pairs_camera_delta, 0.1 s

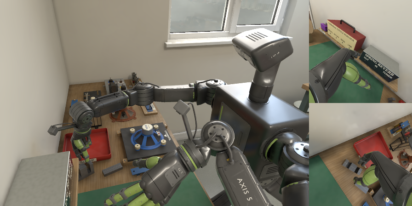R -285 222 833, 23 95 22, -62 -3 78, 46, tips 15 16 125, 24 77 125, 7 77 125, -10 40 66, -21 40 60. L -65 174 456, -78 32 53, 36 -46 81, 96, tips 15 12 123, 21 -106 124, 4 -106 125, -13 -107 122, -28 -104 102. Base. Camera 698, 2 -87 -49

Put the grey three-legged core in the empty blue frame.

R: position x=-1 y=+2 z=+0 rotation rx=-0.2 ry=+0.1 rz=-0.1 grip=+1 thumb thumb_x=+0 thumb_y=+0 thumb_z=+0 index index_x=+0 index_y=+0 index_z=+0 middle middle_x=+0 middle_y=+0 middle_z=+0 ring ring_x=+0 ring_y=+0 ring_z=+1 little little_x=+0 little_y=+0 little_z=+0 | L: position x=+0 y=+0 z=+0 rotation rx=+0.0 ry=+0.0 rz=+0.0
